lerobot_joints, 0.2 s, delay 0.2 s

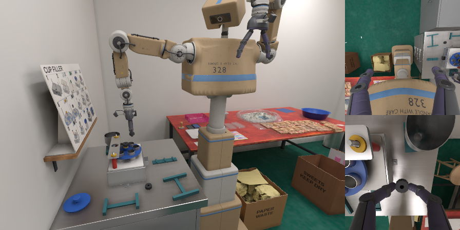R joints -7 105 -98 114 15 -5 -91, -25 -546 1004, 0 6 -100, -100 7 0, 24, tips 0 -22 146, 0 19 146. L joints 160 -13 -118 81 -44 73 -71, 283 -16 1440, 0 0 -100, 0 -100 0, 126, tips 0 75 146, 0 -74 147. Torso joints 741. Base. Camera 941 -549 1409, -92 24 -30, 25 97 0
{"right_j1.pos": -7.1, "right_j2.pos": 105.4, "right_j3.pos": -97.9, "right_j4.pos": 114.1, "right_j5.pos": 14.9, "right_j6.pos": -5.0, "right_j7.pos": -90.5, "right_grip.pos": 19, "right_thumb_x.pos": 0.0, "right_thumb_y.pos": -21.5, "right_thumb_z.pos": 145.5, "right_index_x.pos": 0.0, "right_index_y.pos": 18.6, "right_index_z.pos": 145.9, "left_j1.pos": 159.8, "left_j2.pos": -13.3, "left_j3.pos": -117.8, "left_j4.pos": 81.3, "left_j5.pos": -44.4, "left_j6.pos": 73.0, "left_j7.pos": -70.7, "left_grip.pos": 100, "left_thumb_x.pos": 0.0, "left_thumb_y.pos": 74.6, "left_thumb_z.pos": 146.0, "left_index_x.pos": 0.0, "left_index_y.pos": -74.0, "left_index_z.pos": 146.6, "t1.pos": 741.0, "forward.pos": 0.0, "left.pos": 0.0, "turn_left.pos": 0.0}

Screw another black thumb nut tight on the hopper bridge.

{"right_j1.pos": -5.1, "right_j2.pos": 114.3, "right_j3.pos": -91.1, "right_j4.pos": 112.7, "right_j5.pos": 5.8, "right_j6.pos": 3.3, "right_j7.pos": -104.6, "right_grip.pos": 7, "right_thumb_x.pos": 0.0, "right_thumb_y.pos": -13.7, "right_thumb_z.pos": 142.9, "right_index_x.pos": 0.0, "right_index_y.pos": 6.6, "right_index_z.pos": 142.0, "left_j1.pos": 159.8, "left_j2.pos": -13.2, "left_j3.pos": -117.8, "left_j4.pos": 81.3, "left_j5.pos": -44.4, "left_j6.pos": 73.1, "left_j7.pos": -70.7, "left_grip.pos": 100, "left_thumb_x.pos": 0.0, "left_thumb_y.pos": 74.6, "left_thumb_z.pos": 146.0, "left_index_x.pos": 0.0, "left_index_y.pos": -74.0, "left_index_z.pos": 146.6, "t1.pos": 740.9, "forward.pos": 0.0, "left.pos": 0.0, "turn_left.pos": 0.0}
